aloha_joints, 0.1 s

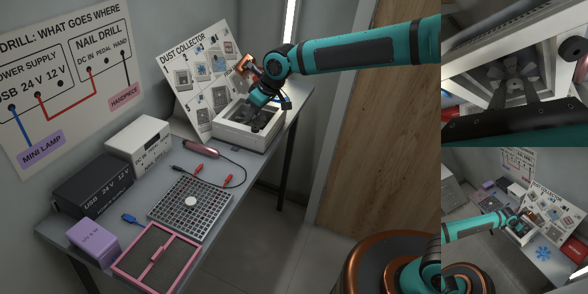R joints 24 0 111 0 45 0, 666 -272 65, 35 -16 -92, 41 91 0, 32. Camera 564 585 621, 18 -76 -63, -97 -23 -1
[0.423, 0.007, 1.943, 0.000, 0.794, 0.004, 0.29]

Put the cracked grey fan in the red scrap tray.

[0.427, -0.009, 1.889, 0.002, 0.863, -0.002, 0.20]
